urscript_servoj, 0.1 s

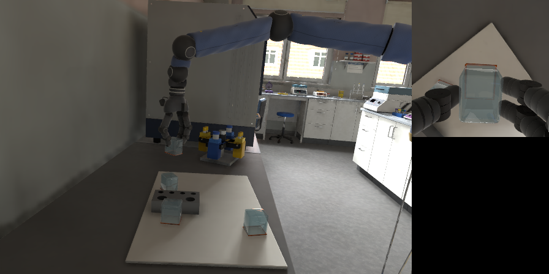R joints 101 27 -123 61 -69 21 -103, 986 -336 173, 1 0 -100, -67 -74 -1, 40, tips 0 -32 176, 15 31 178, -15 31 178. Torso joints 819. Base. Camera 934 781 463, -6 -97 -24, -100 5 7
servoj([1.7616, 0.4753, -2.1385, 1.0698, -1.2084, 0.3656, -1.7905])
rq_move(187)
set_thumb([0.000, -0.032, 0.176])
set_index([0.015, 0.031, 0.178])
set_middle([-0.015, 0.031, 0.178])
set_torso([0.819])
set_base([0.000, 0.000, 0.0000])

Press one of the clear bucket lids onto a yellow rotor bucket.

servoj([1.7911, 0.5096, -2.1268, 1.0929, -1.2495, 0.3681, -1.7382])
rq_move(211)
set_thumb([0.000, -0.008, 0.167])
set_index([0.015, 0.011, 0.172])
set_middle([-0.015, 0.012, 0.172])
set_base([0.000, 0.000, -0.0001])
